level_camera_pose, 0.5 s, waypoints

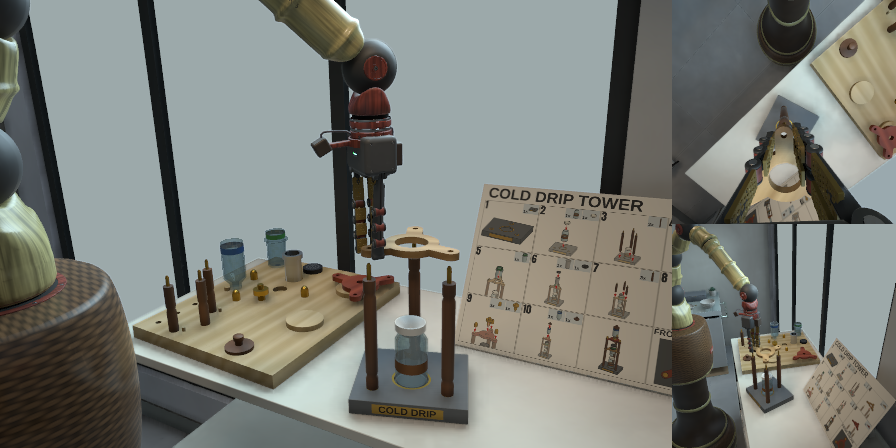R 47 305 883, 0 100 1, -31 -1 95, 27. Base. Camera 1403, -1 29 96, 100 4 0
R512576471500600501469499595027 B500500500

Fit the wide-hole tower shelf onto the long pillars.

R511576471500600501469499595015
